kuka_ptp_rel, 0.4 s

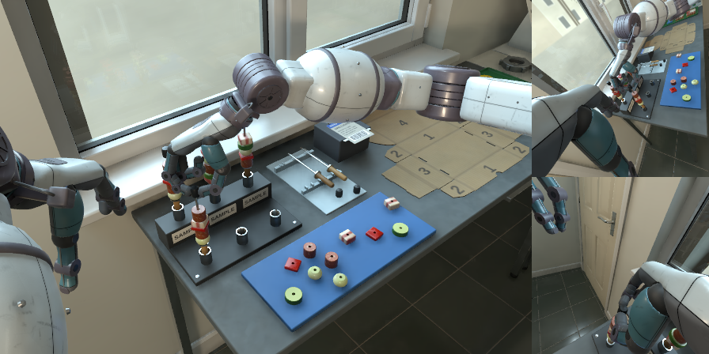R joints 101 23 -68 96 64 -66 47, 766 149 1001, -16 30 -94, 88 47 0, 4, tips 25 39 133, 27 71 136, 9 56 78. L joints 94 67 -43 99 102 -83 -27, 693 384 1117, 0 0 -100, -54 84 0, 119, tips 22 14 152, 30 -130 154, 6 -130 154. Torso joints 416. Base. Camera 207 548 1576, 53 -57 -62, -75 -66 -3

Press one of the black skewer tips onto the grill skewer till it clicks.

R: PTP_REL {A1 -0.76, A2 0.07, A3 -0.20, A4 0.06, A5 -0.65, A6 0.51, A7 -0.05}
R: GRIP(0.0)
